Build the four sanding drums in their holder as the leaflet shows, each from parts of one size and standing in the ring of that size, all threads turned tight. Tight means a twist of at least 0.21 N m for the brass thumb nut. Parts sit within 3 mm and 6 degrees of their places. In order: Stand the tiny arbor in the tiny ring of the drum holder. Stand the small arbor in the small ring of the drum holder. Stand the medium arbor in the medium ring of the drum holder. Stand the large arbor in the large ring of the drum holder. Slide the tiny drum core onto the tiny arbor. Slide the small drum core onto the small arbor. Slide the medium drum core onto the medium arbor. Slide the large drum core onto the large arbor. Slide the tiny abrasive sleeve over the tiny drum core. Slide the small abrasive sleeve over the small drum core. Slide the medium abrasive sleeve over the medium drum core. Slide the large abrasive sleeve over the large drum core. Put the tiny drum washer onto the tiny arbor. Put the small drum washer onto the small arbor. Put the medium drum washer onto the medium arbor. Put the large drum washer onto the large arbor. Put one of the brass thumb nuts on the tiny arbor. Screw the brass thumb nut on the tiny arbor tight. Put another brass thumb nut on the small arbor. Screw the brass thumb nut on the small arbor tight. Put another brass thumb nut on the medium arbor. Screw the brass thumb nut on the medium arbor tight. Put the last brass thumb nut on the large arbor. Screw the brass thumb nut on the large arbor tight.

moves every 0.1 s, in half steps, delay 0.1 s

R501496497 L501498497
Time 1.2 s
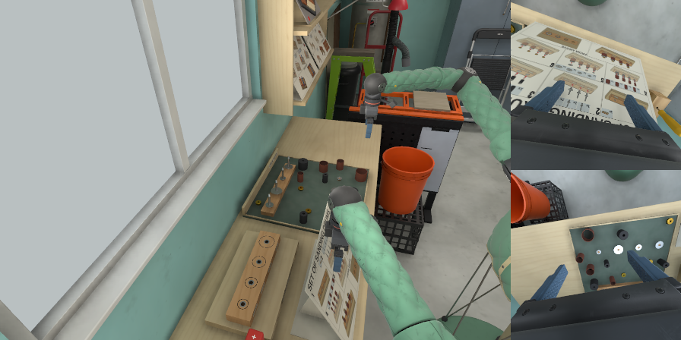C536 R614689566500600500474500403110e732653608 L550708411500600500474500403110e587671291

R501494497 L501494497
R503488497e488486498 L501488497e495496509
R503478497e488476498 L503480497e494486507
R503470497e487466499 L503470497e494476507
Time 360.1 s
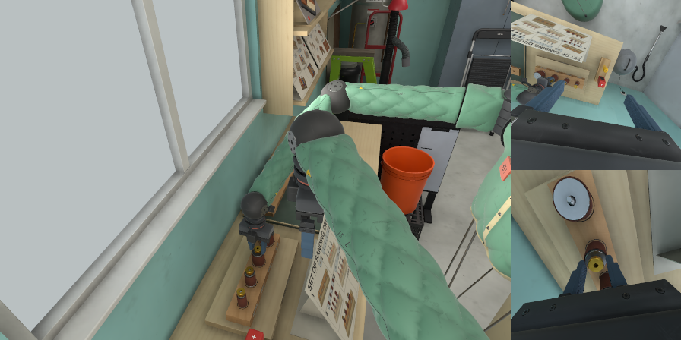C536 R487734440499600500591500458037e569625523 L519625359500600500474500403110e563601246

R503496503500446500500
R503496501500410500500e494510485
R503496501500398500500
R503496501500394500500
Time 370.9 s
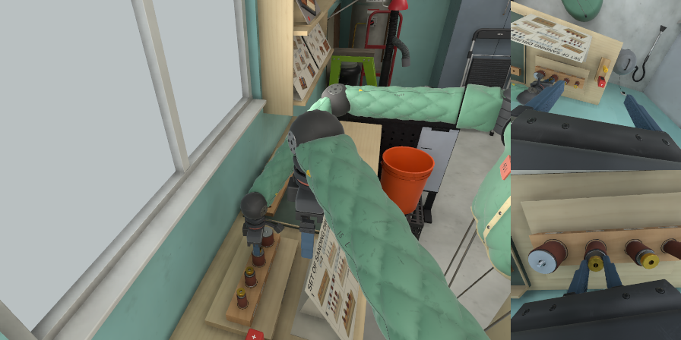C536 R486734440500600500477500403027e570629524 L519625359500600500474500403110e563600246

R503498501500606500500
R503498503500608500500
R503498503500606500500e494508485
R503498501500606500500
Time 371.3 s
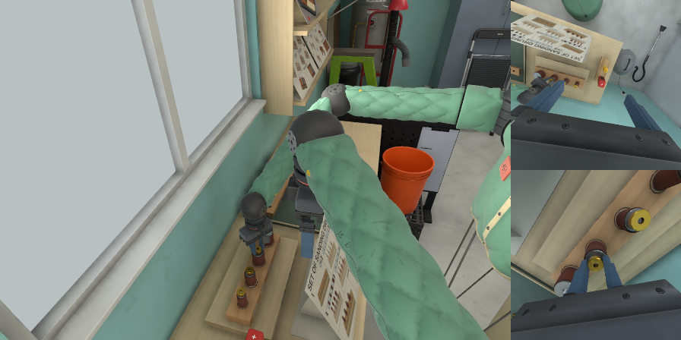C536 R486734440500600500414500450027e569629523 L519625359500600500474500403110e563601246

R503498501500604500500
R503498501500608500500
R503498501500608500500
R503498501500606500500e494506485
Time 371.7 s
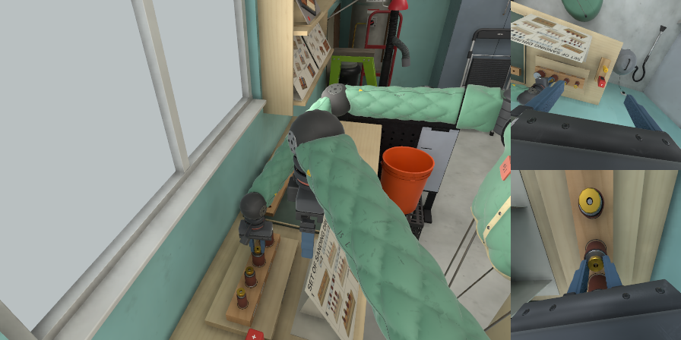C536 R487734440501600500404501527027e569628523 L519625359500600500474500403110e563600246

R503498501500606500500
R503498501500606500500
R503498501500606500500
R503498501500604500500
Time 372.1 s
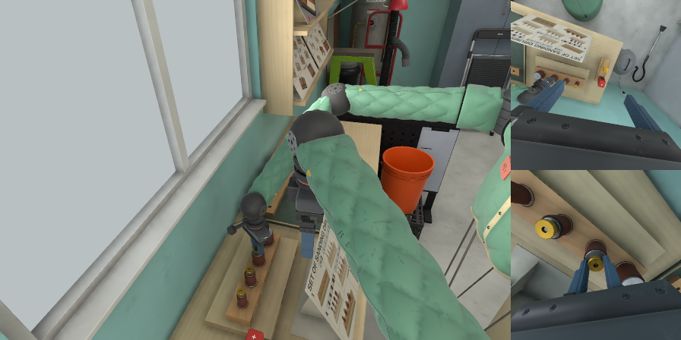C536 R487734440501600500445501583027e569628523 L519625359500600500474500403110e563600246

R503498501500604500500e494506485
R503498501500608500500
R503498501500608500500
R501498502500604500500
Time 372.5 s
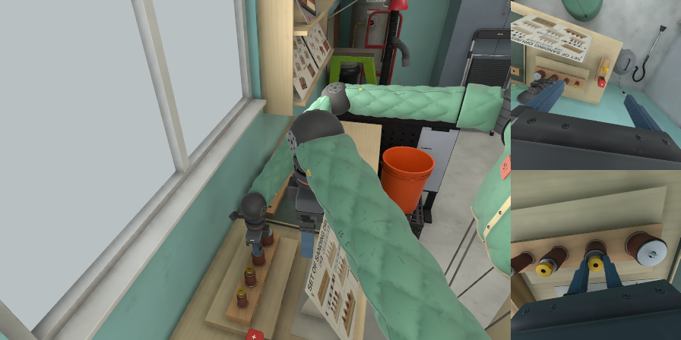C536 R487734440500600499531500595027e569627523 L519625359500600500474500403110e563600246

R501498502500606500500
R501498502500606500500e494506485
R501498502500606500500
R503498503500604500500
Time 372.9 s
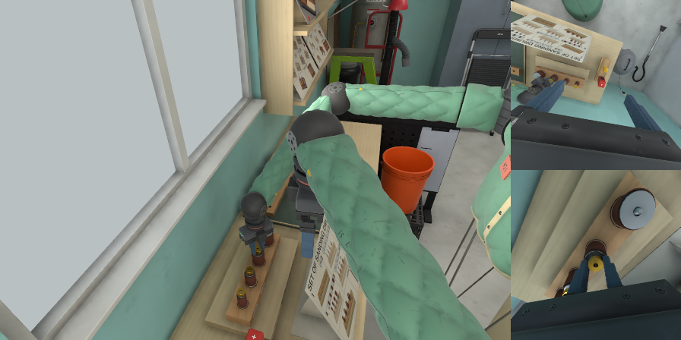C536 R487734440500600499590500543027e569627523 L519625359500600500474500403110e563600246

R503498503500606500500
R503498503500606500500e490506482
R503498503500582500500
R503498503500540500500
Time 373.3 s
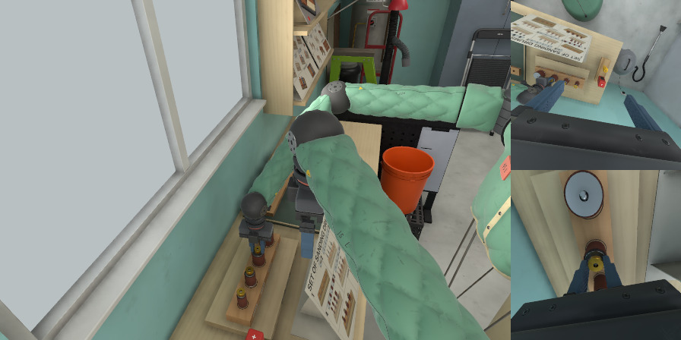C536 R486734440499600499595500467027e569626523 L519625359500600500474500403110e563600246

hold
hold
R503498501500500500511
hold
hold
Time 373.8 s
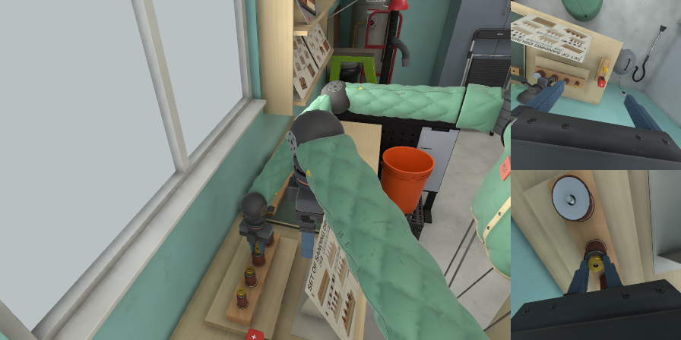C536 R486734440499600499591500458027e569625523 L519625359500600500474500403110e563600246

hold
R503496501500492500500
R503496501500454500500
R504496500500414500500
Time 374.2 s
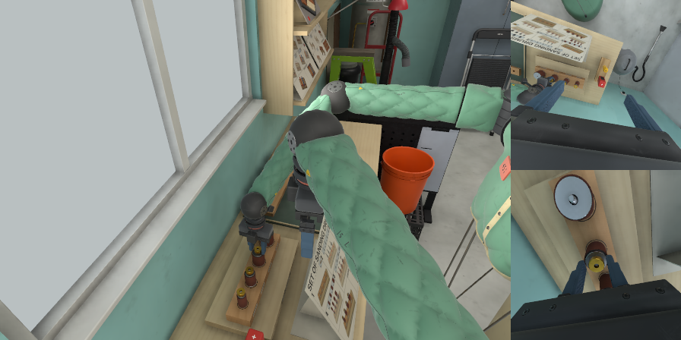C536 R486734440500600499593500464038e569626523 L519625359500600500474500403110e563600246

R504496500500396500500
R503498503500392500500
R503498503500392500500e494514485
R503498501501392502500
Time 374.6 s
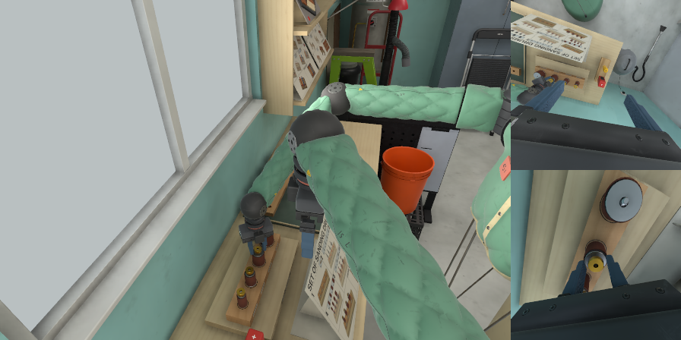C536 R487734440501600499591500541038e569627523 L519625359500600500474500403110e563600246

R503496501499396503500
R503498501500392500500
R501496502500392500500
R503496501500394500500e494512485
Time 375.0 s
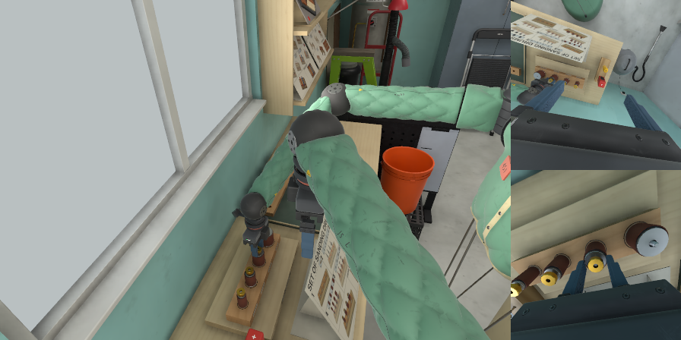C536 R487734440501600500533500594038e569628523 L519625359500600500474500403110e563600246

R503496503500394500500
R503496501500392500500
R503496501500392500500
R503496501500394500500e494512485
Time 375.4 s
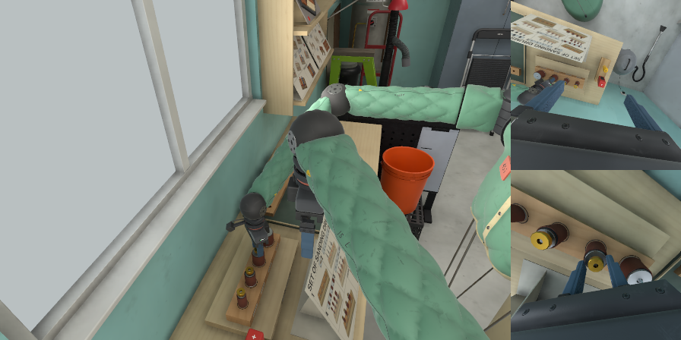C536 R487734440501600500454500589038e569628523 L519625359500600500474500403110e563600246

R503496503500394500500
R503498501498394501500
R503498501498392501500e494512487
R503498503500402500463
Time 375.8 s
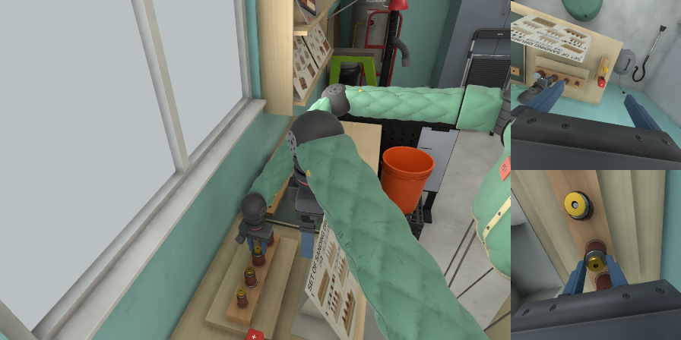C536 R487734440500600500404500527038e569629523 L519625359500600500474500403110e563600246

R503496501500440500500
R503496501500480500500
hold
R503496501500500500500
